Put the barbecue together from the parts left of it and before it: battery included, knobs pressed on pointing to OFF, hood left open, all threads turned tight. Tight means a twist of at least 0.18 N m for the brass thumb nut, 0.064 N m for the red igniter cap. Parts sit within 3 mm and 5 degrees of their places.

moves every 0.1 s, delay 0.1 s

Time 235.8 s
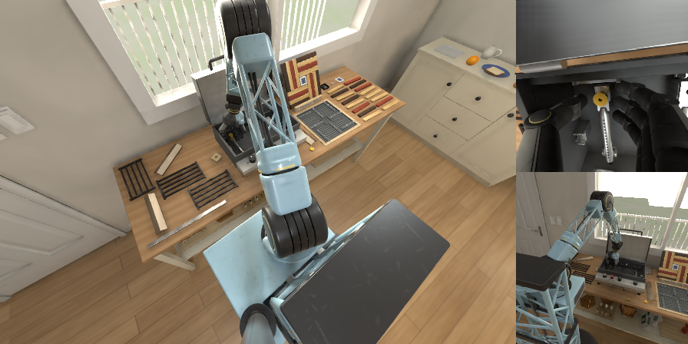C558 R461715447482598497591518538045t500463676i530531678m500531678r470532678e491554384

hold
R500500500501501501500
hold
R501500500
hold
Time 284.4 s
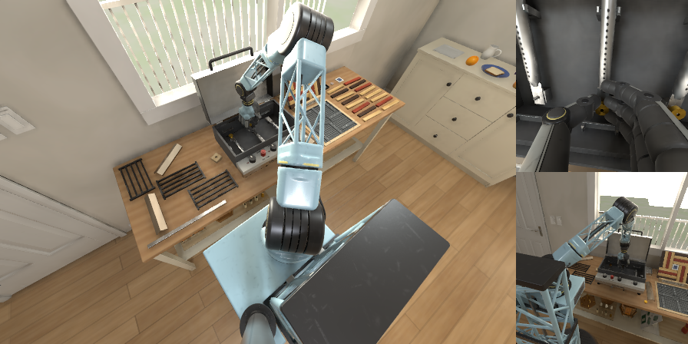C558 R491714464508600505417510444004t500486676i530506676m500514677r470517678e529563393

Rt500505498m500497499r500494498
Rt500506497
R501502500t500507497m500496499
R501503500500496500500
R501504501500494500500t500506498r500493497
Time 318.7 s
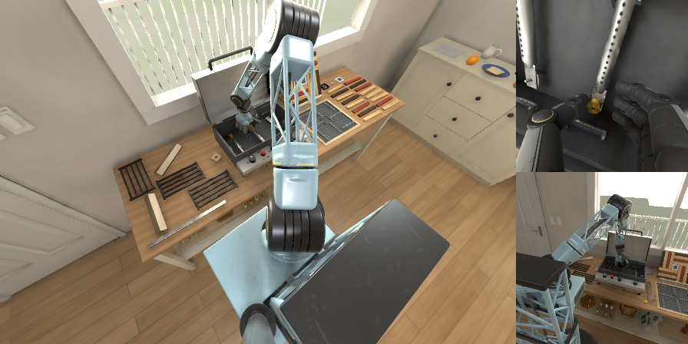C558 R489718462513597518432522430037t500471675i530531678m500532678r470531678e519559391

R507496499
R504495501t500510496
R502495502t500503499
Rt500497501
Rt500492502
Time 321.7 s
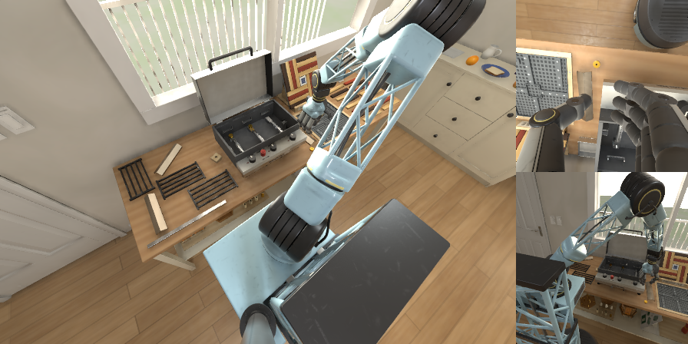C558 R577692439504600504418505442037t500469676i530529678m500529678r470529678e579541356

R533540492499503501500e526526508
R521547494
R510549497
R503544499500500500500
R500534500
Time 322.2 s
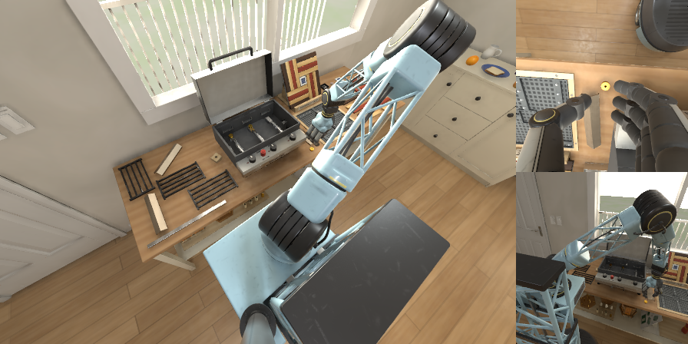C558 R587716436502600502417503445037t500469676i530529678m500529678r470529678e588556363

R500521500
R500509499
hold
hold
hold
hold
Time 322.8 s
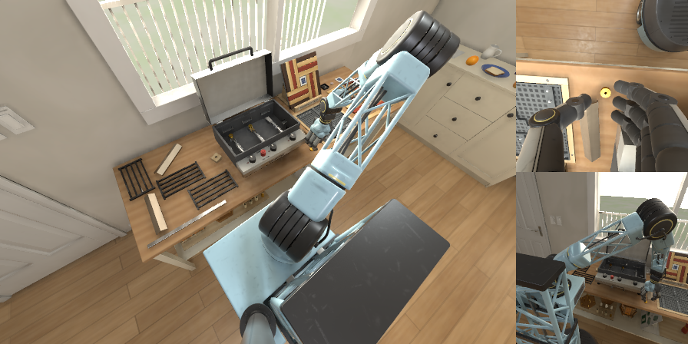C558 R587721436503600502417503444037t500469676i530529678m500529678r470529678e589559366

hold
R499499500
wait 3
R498512497
R497524495
R498530495
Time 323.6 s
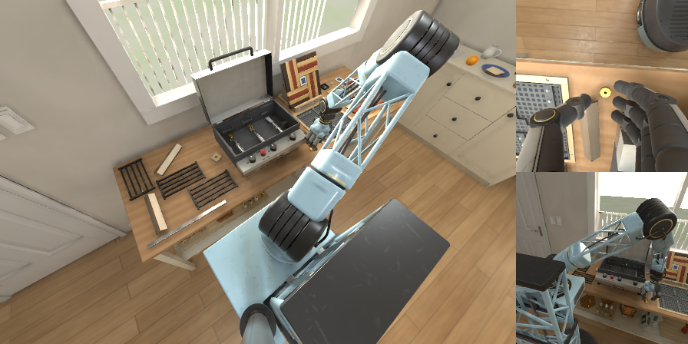C558 R586724435502600502417503444037t500469676i530529678m500529678r470529678e588562368

R500526497
R499520498
R499514500500501499500
R500508500
R501503500500500500500
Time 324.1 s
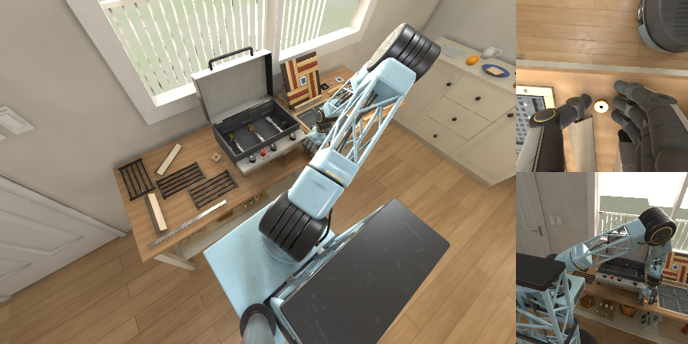C558 R586735434503600502417503445036t500469676i530528677m500529677r470529678e587567373

Rt500504500i500499501m500498501r500498501
Rt500505500i500497501m500497501r500496501
Rt500505500m500496501
Rt500505500i500496500m500495500r500495500
Rt500505500i500495500m500495500r500494500
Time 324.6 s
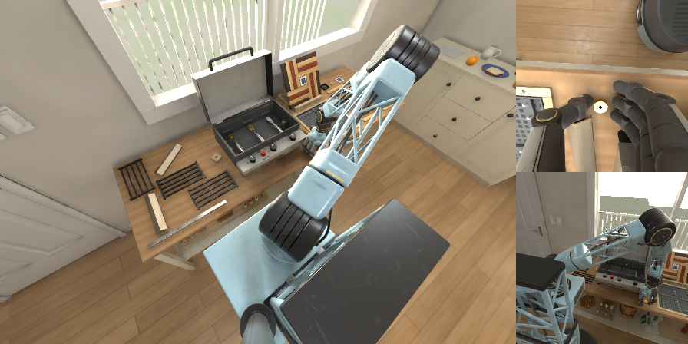C558 R586735434502600501417502445030t500474676i530527678m500527678r470526678e589568373

Rt500505500m500495500r500494500
Rt500505500i500496500m500495500r500494500
Rt500505500i500496500m500495500r500494500
Rt500505500i500496500m500495500r500494500
Rt500505500i500496500m500495500r500494500
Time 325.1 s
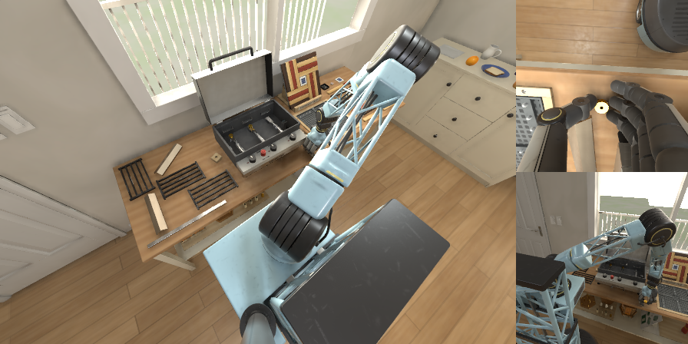C558 R586735434502600501417502445018t500481676i530522678m500522678r470518678e589568373

Rt500505500i500496500m500495500r500494500
Rt500499500i500496501m500495500r500500499
Ri500496501m500501500
Ri500496500m500501500
Ri500495500
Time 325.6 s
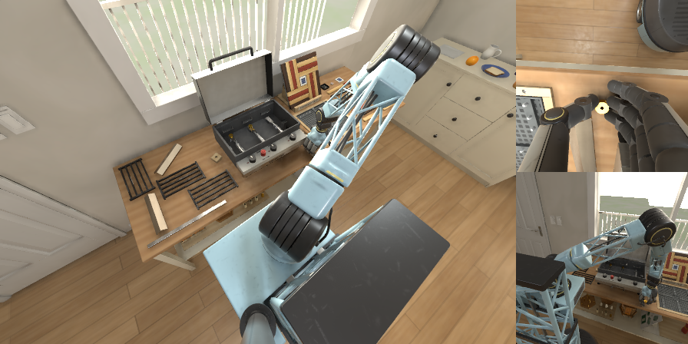C558 R586735434502600501417503445014t500482676i530517678m500518678r470516678e588568373

Ri500495500r500501500
R501503500i500496500
Ri500496500
Ri500496500
Ri500496500
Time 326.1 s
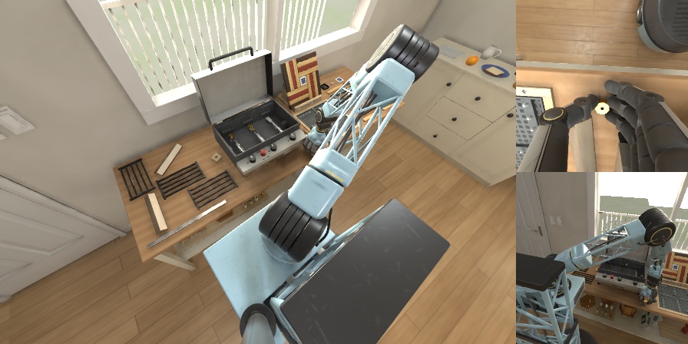C558 R586735434503600501416503445014t500482676i530511678m500519678r470518678e588568373

Ri500499500r500501500
Rt500504499m500499500r500499500
Rt500507497i500499499m500497499r500497499
Rt500509497i500498499m500496499r500496499
Ri500498499r500496499
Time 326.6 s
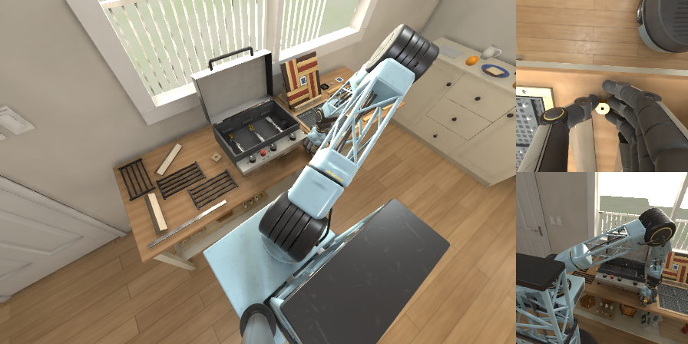C558 R586735434503600501417503445011t500485675i530508677m500519677r470517677e588568373

Rt500505498m500496499r500496499
Rr500495499
hold
Rr500496499
R501498500
R501491500
R500481500t500502499r500495498
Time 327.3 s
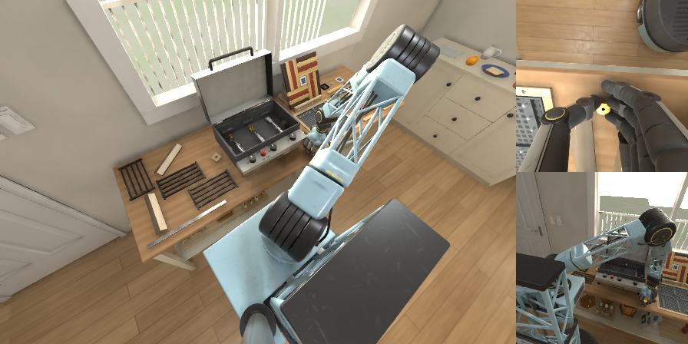C558 R586735434502600502417503445008t500487674i530507676m500518677r470517678e588567372

R500472500t500501500i500501501m500497500r500496499
R500470500
R500474500m500498500
R500483500t500503499i500499500r500496499
R500493500t500504498m500498499
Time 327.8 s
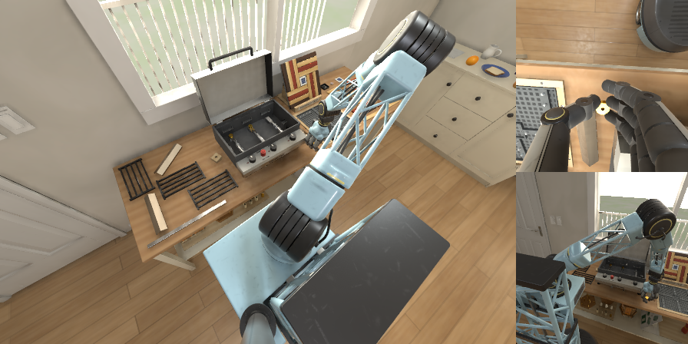C558 R586722434503600502417504445009t500485675i530508677m500517678r470516678e587558366

Rt500505498i500498499m500497499r500495499
Rt500503499i500500499m500498499r500496499
R500499500
R500492500i500501500
R500479500
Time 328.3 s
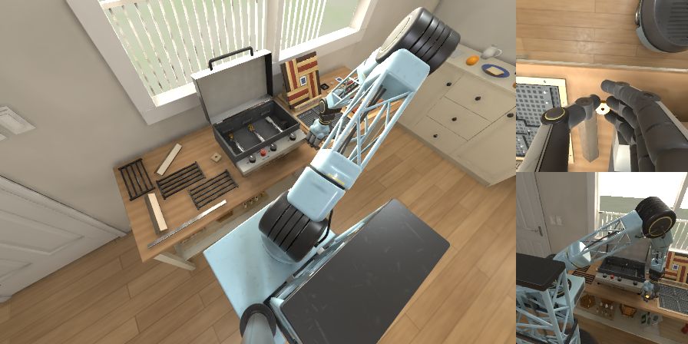C558 R586721434503600502417503445009t500485675i530507676m500517677r470516678e587557365

R500464500
R499453500
R496448502
R490448507t500505498i500499500r500495498
R481454514m500497499e487480488
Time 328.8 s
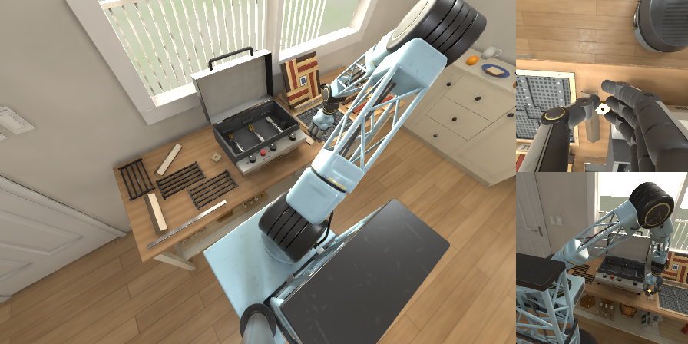C558 R585699435503600502417504445008t500485675i530507676m500517677r470516678e583543355

R471464522500500499500t500506498e484488499
R463476528i500499500e480496511
R458488532
R456496532r500494498
R455500532501500499500
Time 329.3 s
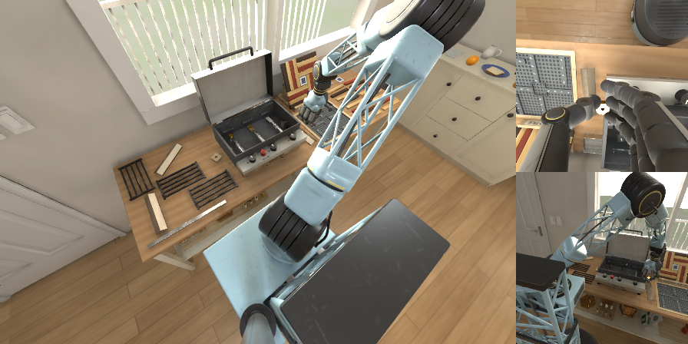C558 R568685448504600502417505445007t500486675i530506676m500516677r470516678e573541361

R455500533t500502499i500501500m500498500r500495498
R455500533
R456500533
R456500533501500499500
R455500532e476516525
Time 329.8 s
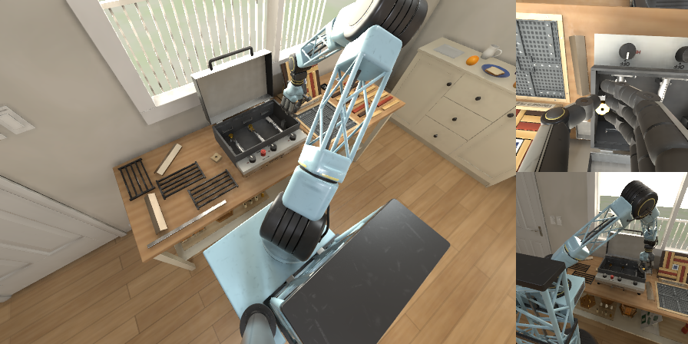C558 R544685466505600503417506445008t500485675i530507676m500516677r470516678e560548375

R455500532501500499500e476517524
R458503532e475519524
R458507531e474522524
R468517523501500499500t500504499e480523521
R485531511i500499500
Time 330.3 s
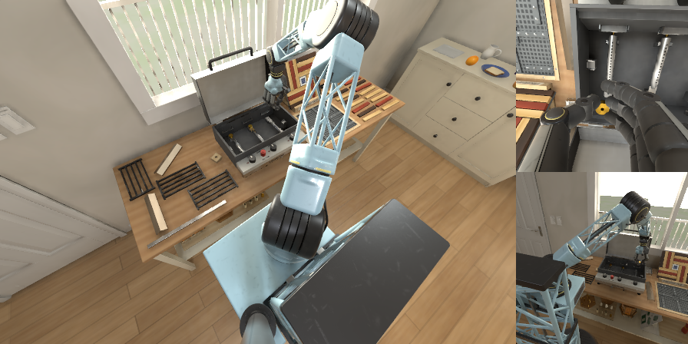C558 R522687483507600503417508445008t500485675i530507676m500516677r470516678e547559388

R498539502t500505498m500498499r500495498
R501540500t500506498
R500535499i500499500m500497499r500494498
R500531499
R501521500
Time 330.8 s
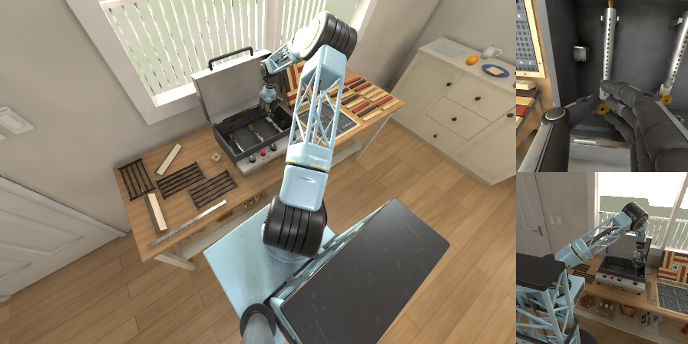C558 R520706484508600504417509445007t500486675i530506676m500516677r470516678e546570394

Rt500504498m500498499r500495498
R500501500t500503499i500501500
hold
Rt500503499
R500500499m500499500
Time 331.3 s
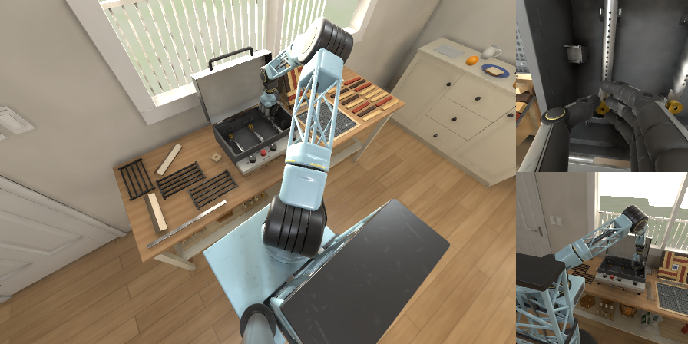C558 R520710484508600504417509445008t500485675i530506676m500516677r470516677e545571395

R499502497500499500500
R499504497500499499500
R499506498
R499506499
R500505499
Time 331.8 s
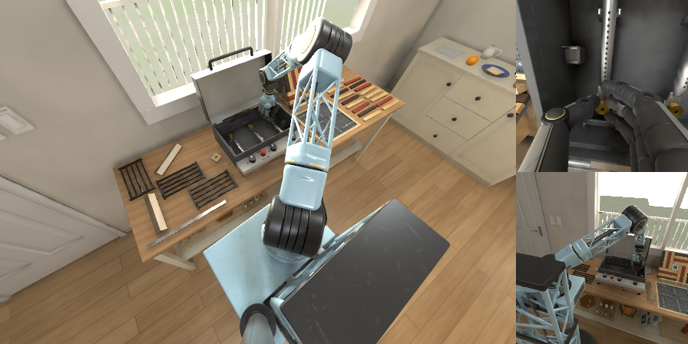C558 R520712483508600504417509444008t500485675i530506676m500516677r470516677e545572395

R500504500
R500502500
hold
hold
Rt500504499m500498499
hold
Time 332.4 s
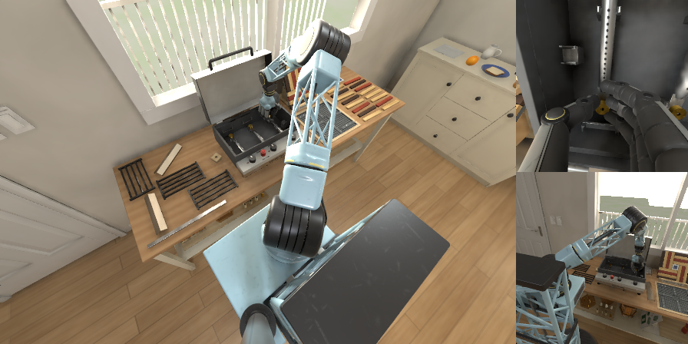C558 R520713484508600504417509444008t500485675i530506676m500516677r470516677e544573396

R501501499
hold
Rt500505498
Rt500506498i500500501m500498499r500494498
Rm500497499
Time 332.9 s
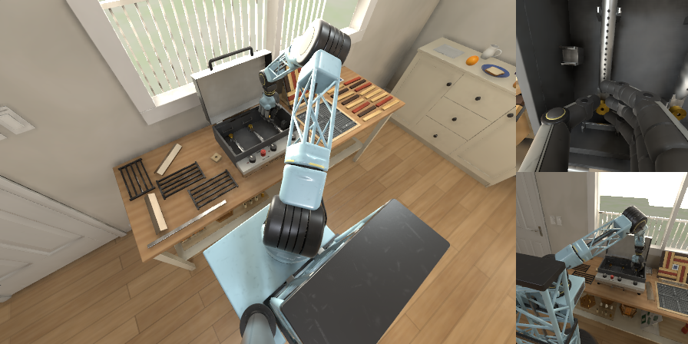C558 R520713483508600504417509444008t500485676i530506676m500516677r470516677e545572396

hold
R501502501501496500500
R501503501501494500500
R500504500500503500500
R498504499500513501500t500504499m500498500r500495499
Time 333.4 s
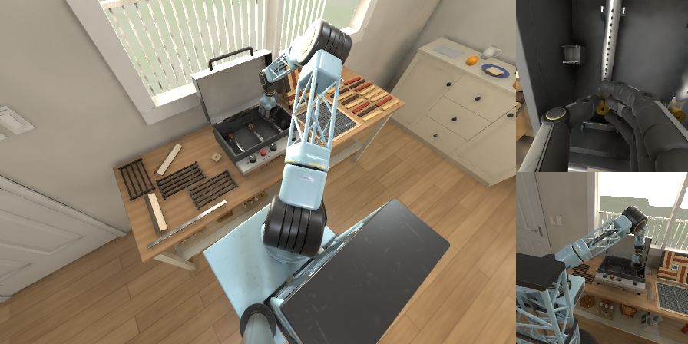C558 R520714484508600505420510441007t500486676i530504676m500516677r470516677e545573396

R498503499500512500500t500501500i500502501m500499500r500498500
Rt500500499m500501500r500501500
hold
Rt500500499i500505502m500502500r500501500
Rt500499500m500502500r500501500
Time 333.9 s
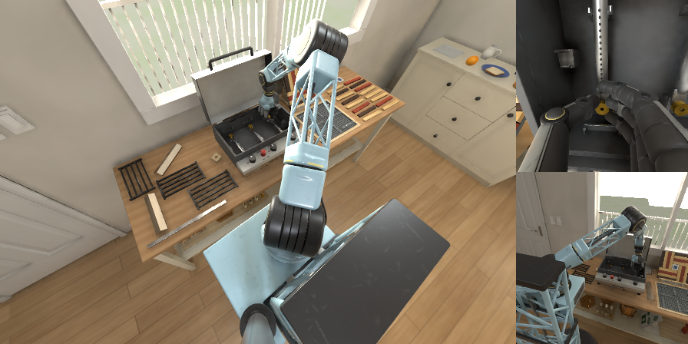C558 R520714483509600504413510452010t500484676i530502674m500517677r470517678e543573396

Rt500497500i500508502m500504500r500503500
Rt500491500i500517503m500508500r500508500
Rt500488500i500522503m500511501r500513500
Rt500488500i500527504m500513501r500513500
Rt500490500i500526503m500511501r500510500
Ri500512501m500506500r500504500
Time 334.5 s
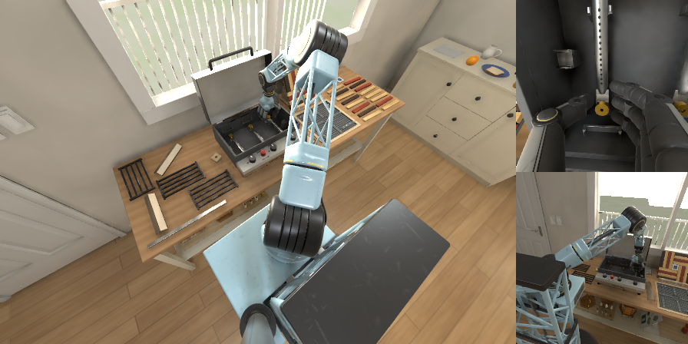C558 R520715483509600504413510452038t500471676i530529678m500531678r470532678e543573396

Rt500496500i500502500m500502500
Rt500497500m500499500r500498500
Rt500497500i500498500m500498500
R501500500501498500500t500497500m500498500
R501500499502495500500
R501501498503493499500
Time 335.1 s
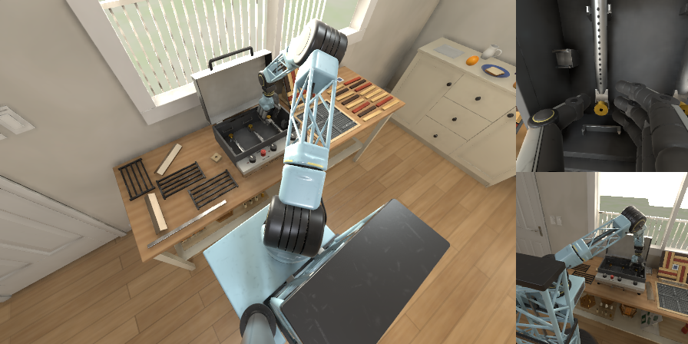C558 R519715483509599505414511450042t500467676i530531678m500532678r470531678e543572396

R501501498503491498500t500498500
R501501498503490498500
R501501497503490498500t500500499
R501502496504490498500t500501500
R499502497504491498500
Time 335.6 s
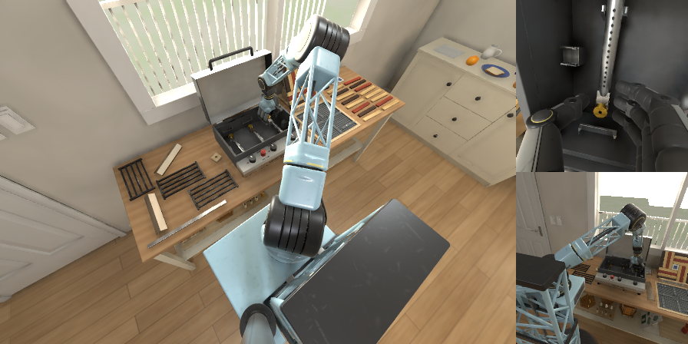C558 R520716482511599512424516437043t500466676i530531678m500531678r470531678e542568394

R500502497503492498500
R501501498503493499500t500501500e503496497
hold
R500500499501498500500
hold
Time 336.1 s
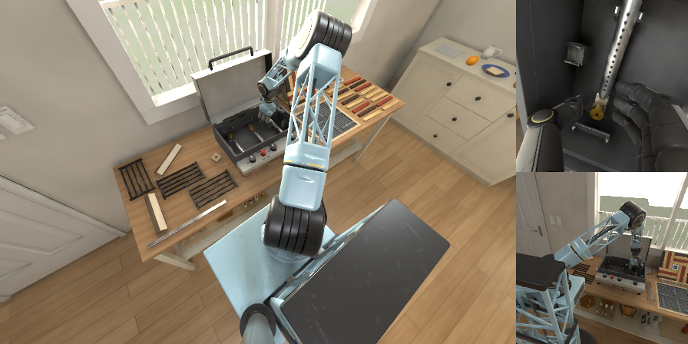C558 R520716481511598518432521430042t500466676i530531678m500531678r470531678e542566393

hold
R492501513499501500500
R484502523
R479504515
R483503498500501500500
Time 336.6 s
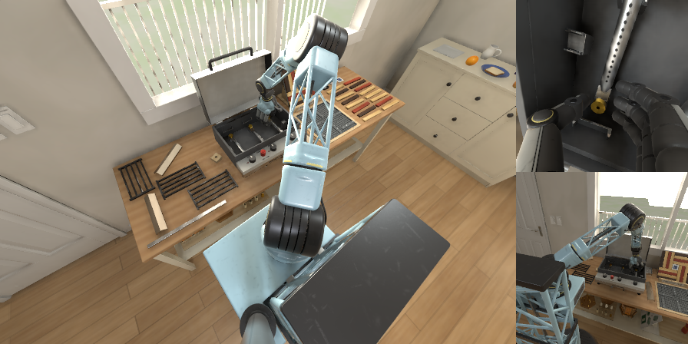C558 R516717486512598517432520430042t500466676i530531678m500531678r470531678e539571396

R494500489
R504501489
R508501487t500505499
R507499483t500507499
R503498482t500509498
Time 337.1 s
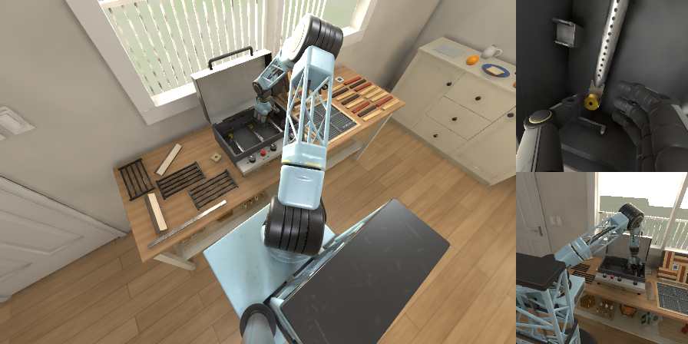C558 R515718482512598518431521430048t500460677i530531678m500531678r470531678e538568394

R500496485t500511498
R506495497t500512498
R512496511t500511498
R504500523t500508498
R490503526t500501500
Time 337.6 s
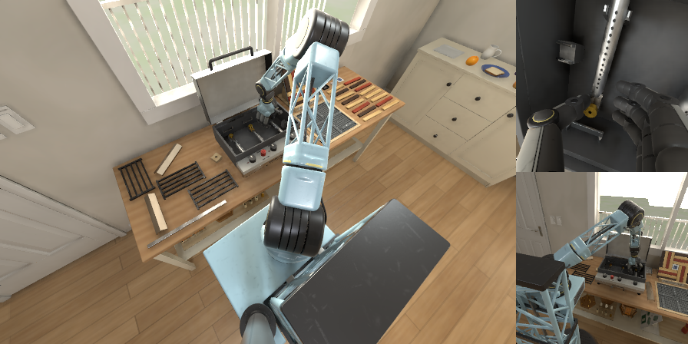C558 R519716482512598517431521431037t500471675i530531678m500531678r470531678e541568394

R481504513t500496501
R482503497t500495501
R494501489
R504501488t500499500
R508501486t500504499
